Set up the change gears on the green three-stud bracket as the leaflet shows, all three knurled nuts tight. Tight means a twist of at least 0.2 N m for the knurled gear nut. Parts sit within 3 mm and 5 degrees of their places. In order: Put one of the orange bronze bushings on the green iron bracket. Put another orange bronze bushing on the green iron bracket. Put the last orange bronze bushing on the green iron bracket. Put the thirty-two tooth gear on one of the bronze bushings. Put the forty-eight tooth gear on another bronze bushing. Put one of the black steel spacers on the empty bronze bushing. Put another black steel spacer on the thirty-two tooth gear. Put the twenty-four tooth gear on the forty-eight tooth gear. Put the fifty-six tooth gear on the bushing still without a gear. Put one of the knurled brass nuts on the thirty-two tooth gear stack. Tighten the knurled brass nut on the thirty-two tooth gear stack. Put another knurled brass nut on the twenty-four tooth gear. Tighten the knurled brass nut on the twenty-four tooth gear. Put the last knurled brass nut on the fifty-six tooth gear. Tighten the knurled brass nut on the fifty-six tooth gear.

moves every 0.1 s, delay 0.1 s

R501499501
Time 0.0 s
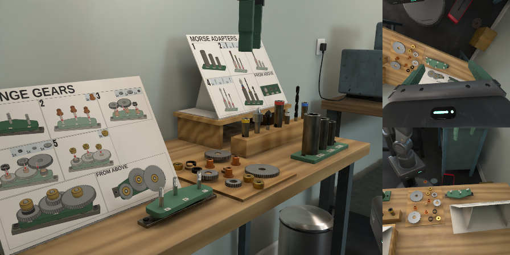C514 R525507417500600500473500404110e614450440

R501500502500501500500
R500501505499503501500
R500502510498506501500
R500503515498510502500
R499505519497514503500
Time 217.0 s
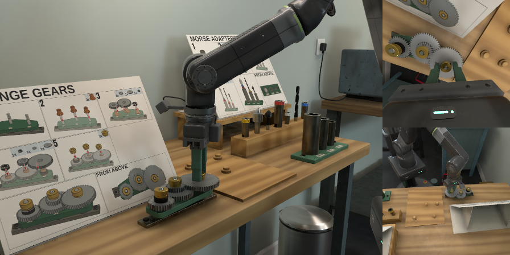C514 R505579460500600500521500598033e578464448

hold
R501499500500500500481
hold
hold
hold
hold
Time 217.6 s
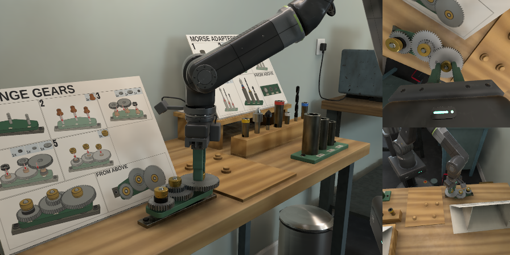C514 R505579459500600500517500599027e578464447

hold
R501499501500504500500
R501499501500523500500
R501499501500544500500
R501499501500553500500
R501499501500554500500
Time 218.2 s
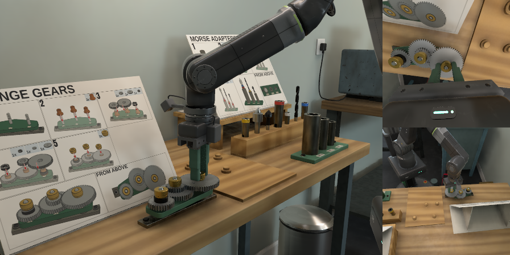C514 R505579459500600500558500581027e578464447

R501499501500554500500
R501499501500554500500
R501499501500554500500
R501499501500555500500
R501499501500555500500
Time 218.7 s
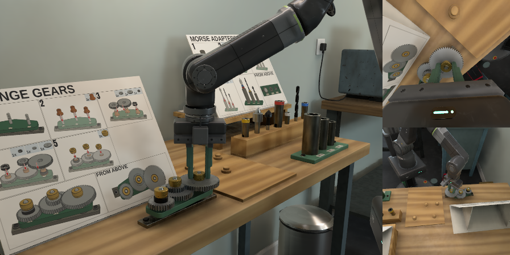C514 R505579459500600500600500491027e578464447

R501499501500554500500
R501499501500554500500
R501499501500554500500
R502499501500554500500
R502499501500555500500
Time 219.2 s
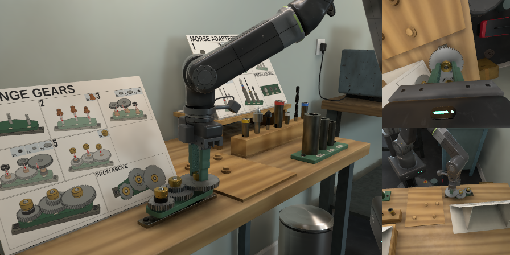C514 R505579459500600500543500410027e578464447

R501499501500555500500
R500499501500555500500
R500499501500555500500
R501499501500555500500
R501499501500555500500
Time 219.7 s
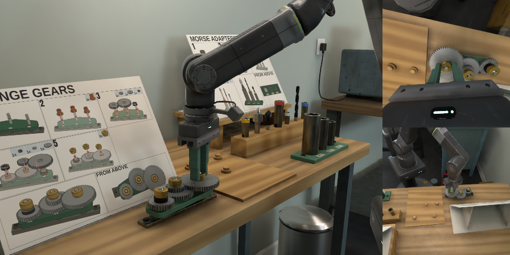C514 R505579459500600500444500417027e578464447

R502499500500555501500
R501499500500554501500
R501499500500554500500
R501499501499555500500
R501499501500555500500
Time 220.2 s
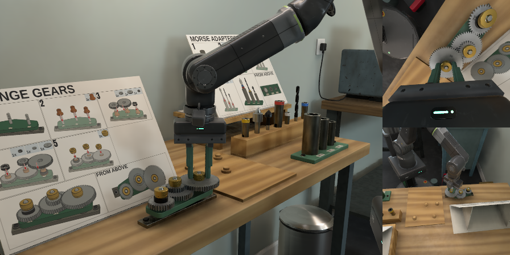C514 R505579459500600500400500507027e578464447

R501500500500555500500
R501500500500555501500
R501499500500555500500
R501499500500551500510
R500499500500532500506
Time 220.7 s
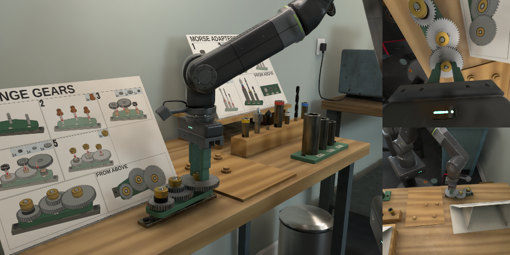C514 R505579459500600500455500589027e578464448

hold
hold
hold
hold
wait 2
R501494501
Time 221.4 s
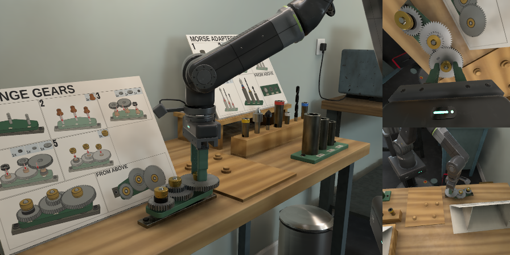C514 R505579459500600500472500596033e578464447

R501487501500500501527
R502477500499499504500
R503468500497498507500
R508461500496497511500
R513460501495496514500
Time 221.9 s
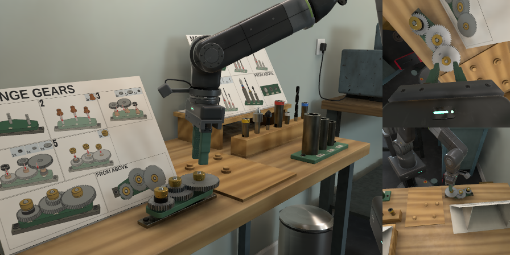C514 R506567460492600497470500595045e585460448

R521464501494495516500
R526470501494495515500
R529477501495495513500
R527484501495496512500
R523489502496497510500
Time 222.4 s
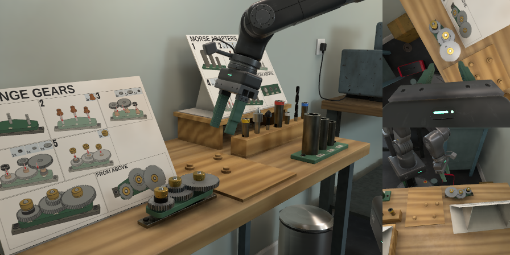C514 R518551460466593486461500592060e614450451

R519492501497498507500
R513495500498498504500
R507497500499499502500
R503499501500500501500
hold
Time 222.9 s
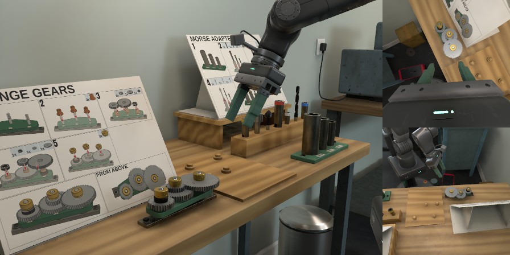C514 R526548460457588481458500591060e628448451

hold
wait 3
R499500499
hold
hold
hold
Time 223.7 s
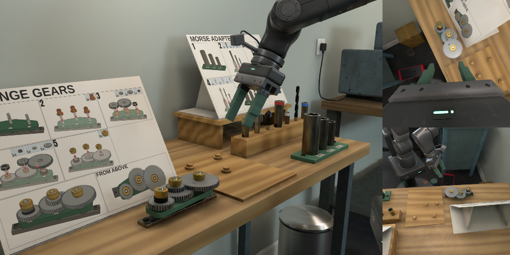C514 R526548460457588481459500591060e628448451

hold
hold
hold
hold
hold
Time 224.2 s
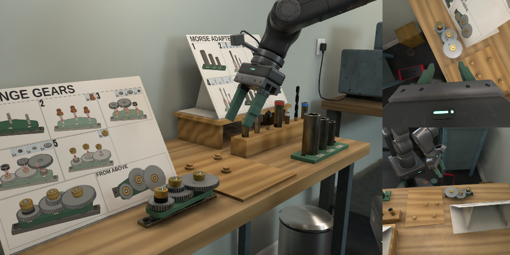C514 R526548460457588481459500591060e628448451

hold
hold
hold
hold
hold
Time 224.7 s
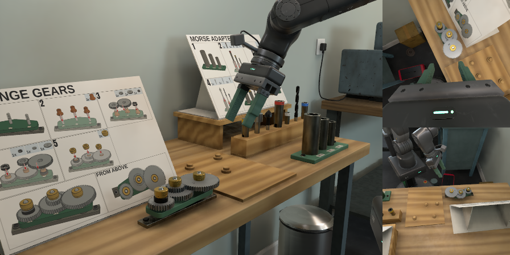C514 R526548460457588481458500591060e628448451

done
